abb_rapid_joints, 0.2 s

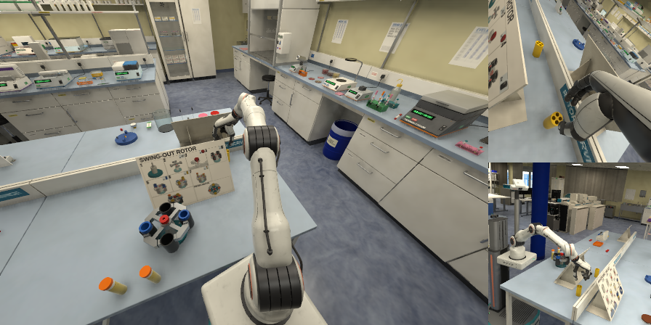R joints 25 50 52 16 76 -97, 791 -198 162, -1 1 -100, 79 62 0, 54, tips 21 29 176, 34 104 178, 9 104 178, -14 57 94, -31 55 84. Torso joints 537. Base. Camera 15 113 759, 63 -37 -68, -50 -86 0
MoveAbsJ [25.1,50.1,52.3,15.6,76.3,-96.7], vmax, fine, tool0;
g_MoveTo 53.6;
Set_thumb [20.8,29.1,176.2];
Set_index [34.0,103.8,177.6];
Set_middle [8.7,104.3,177.8];
Set_ring [-14.1,56.7,93.9];
Set_little [-30.5,55.4,84.2];
Set_torso [537.4];
Set_base [0.0,0.0,0.0];

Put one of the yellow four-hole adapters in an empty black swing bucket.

MoveAbsJ [25.0,50.9,55.1,18.1,72.0,-97.4], vmax, fine, tool0;
Set_thumb [20.9,29.5,176.2];
Set_ring [-14.2,56.6,93.9];
Set_little [-30.1,55.4,84.2];
Set_base [-0.2,0.0,0.0];
